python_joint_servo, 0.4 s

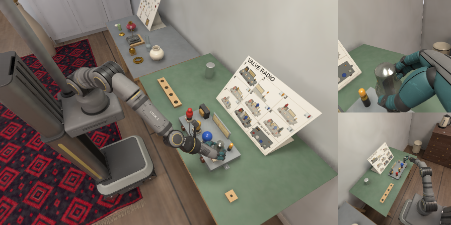R joints 57 52 -3 75 -79 -26 129, 503 -491 161, 74 18 -64, 23 -97 -1, 35, tips 12 15 104, 20 61 105, 5 64 105. Torso joints 586. Base. Camera 220 -697 835, 21 55 -81, 91 -42 -5
arm.servo_j([0.997, 0.915, -0.057, 1.317, -1.382, -0.459, 2.254])
arm.gripper.move(0.035)
arm.move_thumb(0.012, 0.015, 0.104)
arm.move_index(0.020, 0.061, 0.105)
arm.move_middle(0.005, 0.064, 0.105)
torso.move(0.586)
base.move(0.000, 0.000, 0.000)

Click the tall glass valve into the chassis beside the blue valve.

arm.servo_j([0.996, 0.921, -0.052, 1.322, -1.350, -0.449, 2.222])
arm.gripper.move(0.020)
arm.move_thumb(0.014, 0.038, 0.098)
arm.move_index(0.018, 0.051, 0.103)
arm.move_middle(0.005, 0.053, 0.102)
